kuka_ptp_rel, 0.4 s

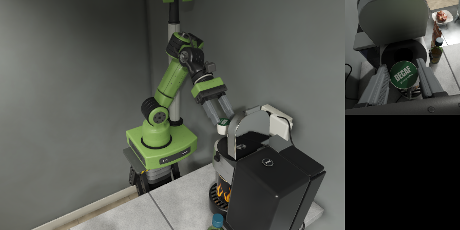R joints 96 -34 45 105 -65 20 -157, 431 30 1449, 81 -1 -58, -2 -100 0, 46. Torso joints 381. Camera 922 -434 1897, -72 42 -55, 51 86 -1

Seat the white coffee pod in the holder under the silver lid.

PTP_REL {A1 2.18, A2 0.17, A3 3.61, A4 -0.59, A5 1.84, A6 -1.99, A7 0.03}
GRIP(43.7)
